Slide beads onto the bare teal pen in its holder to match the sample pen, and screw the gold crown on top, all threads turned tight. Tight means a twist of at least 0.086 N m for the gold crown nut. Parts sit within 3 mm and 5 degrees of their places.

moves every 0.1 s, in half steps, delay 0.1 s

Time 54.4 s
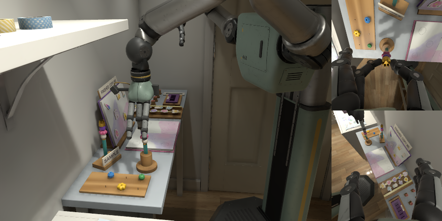C522 R501537546459573446415490552126t500425645i523574647m500574647r477574647e565509647 L482589445500600500527500596017t500517645i523417643m500482647r477418643e547486416

L503500496500584500500
L502500498500544500500
hold
L502500498500502500500
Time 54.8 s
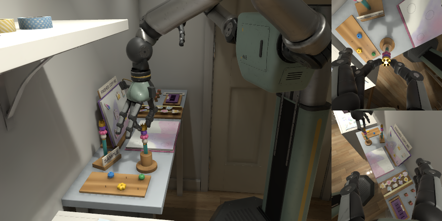C522 R501537546459573446415490552126t500425645i523574647m500574647r477574647e565508647 L482589445500600500570500572017t500517645i523417643m500482647r477418643e547484417

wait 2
Lt500496499m500507498
Lt500499500m500502500
Lt500501500m500499500
L502500498502494500500
L500500498502464500500t500501500m500499500
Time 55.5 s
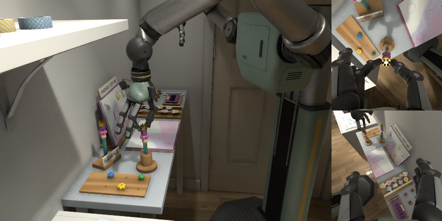C522 R501537546459573446415490552126t500425645i523574647m500574647r477574647e565508647 L482589445500600500570500572018t500517645i523417643m500481647r477418643e547484418

L500500498500428500500t500501500m500499500e489532480
L500500500500402500500t500504500m500496500
L500500498500388502500
L502500498498384502500t500504499
